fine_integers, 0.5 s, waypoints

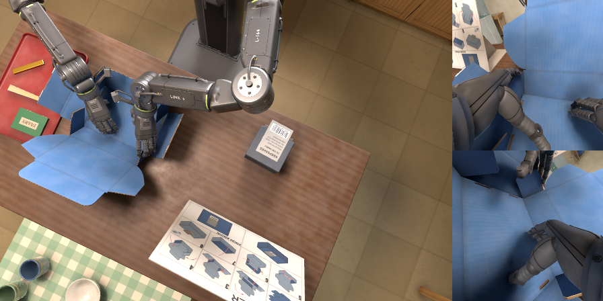R 538 -112 13, 2 2 -100, 73 69 3, 81, tips 13 -9 102, 18 89 104, 3 90 105, -10 90 102, -23 88 86. L 559 13 78, 18 -41 -89, -81 -57 10, 81, tips 13 31 89, 20 -111 89, 3 -112 90, -11 -111 88, -26 -105 71. Base. Camera 607 341 1047, -12 -5 -99, -41 91 1
53780,-11178,1269,12411,28721,382,8060,1291,-944,10221,1770,8895,10400,334,9008,10486,-1050,8971,10248,-2335,8772,8581,55859,1254,7786,25019,-12593,5099,8060,1292,3093,8851,2007,-11108,8940,274,-11217,9019,-1085,-11067,8786,-2586,-10451,7072,0,0,0

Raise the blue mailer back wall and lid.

53664,-11464,-74,12402,28921,-7,7134,917,-554,10252,1763,8887,10402,232,7854,10832,-1047,8968,10251,-2340,8758,8592,51493,1355,7258,24552,-13258,4901,8060,1306,3102,8872,1477,-10792,9105,371,-10917,9119,-1056,-11011,8813,-2626,-10515,6972,1,9,5
